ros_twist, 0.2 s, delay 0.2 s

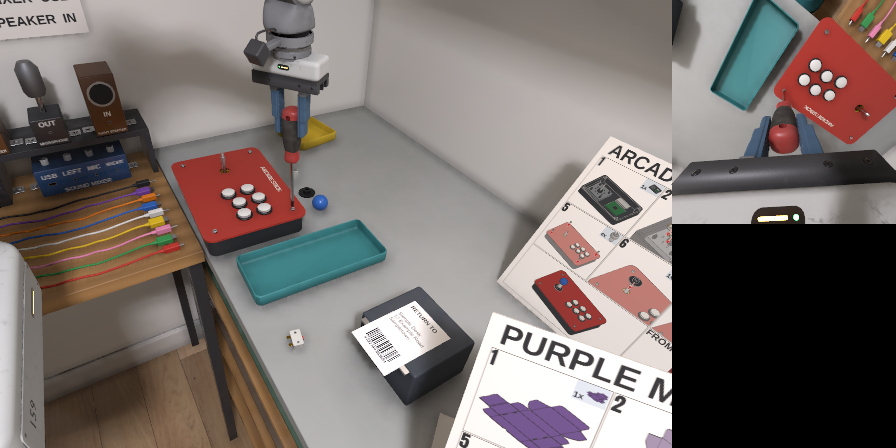R 578 251 229, 0 0 -100, -65 76 0, 31. Base. Camera 316 -346 554, 40 66 -63, 88 -48 6

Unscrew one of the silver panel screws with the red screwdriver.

twist: {linear: {x: 0.002, y: 0.002, z: -0.002}, angular: {x: 0.02, y: 0.00, z: -2.17}}
gripper: {position: 0.022}
cmd_vel: {linear: {x: 0.000, y: 0.000}, angular: {z: 0.00}}
